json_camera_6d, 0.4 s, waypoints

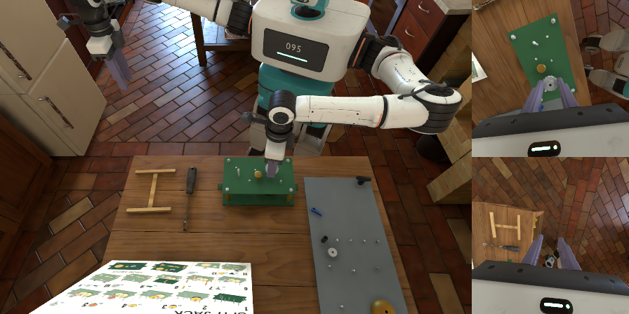R -355 -246 823, 3 56 83, 2 -83 56, 40. L 112 32 791, 3 56 83, 21 -81 54, 38. Base. Camera 812, -3 -56 -83
{"right": {"position": [-0.355, -0.246, 0.823], "rotation": [-0.999, 0.002, 0.038, 0.020, -0.829, 0.560], "gripper": 0.040}, "left": {"position": [0.112, 0.032, 0.791], "rotation": [-0.978, -0.156, 0.140, 0.208, -0.815, 0.541], "gripper": 0.038}, "base": [0.000, 0.000, 0.000]}

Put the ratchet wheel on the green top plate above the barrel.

{"right": {"position": [-0.355, -0.246, 0.823], "rotation": [-0.999, 0.001, 0.038, 0.020, -0.829, 0.559], "gripper": 0.040}, "left": {"position": [0.113, 0.035, 0.796], "rotation": [-0.977, -0.157, 0.141, 0.209, -0.815, 0.541], "gripper": 0.028}, "base": [0.000, 0.000, 0.000]}
